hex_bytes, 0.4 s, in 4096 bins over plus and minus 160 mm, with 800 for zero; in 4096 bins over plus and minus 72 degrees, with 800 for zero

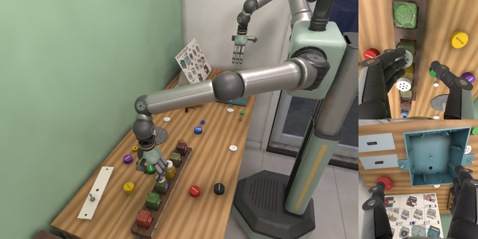R 358 590 1431, -1 100 0, -36 0 -93, 126, tips 0 -75 145, 23 74 147, 0 74 147, -23 74 147. L -146 733 618, 2 100 -2, -93 2 36, 48, tips 0 34 145, 23 -32 147, 0 -32 147, -23 -33 147. Base. Camera 859, -3 60 80, 100 5 0

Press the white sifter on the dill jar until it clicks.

8008197F980080080000080080080080080080080080080080080080067C78F62780A8007CB9748008008008008227F18008157EE800800800800800800
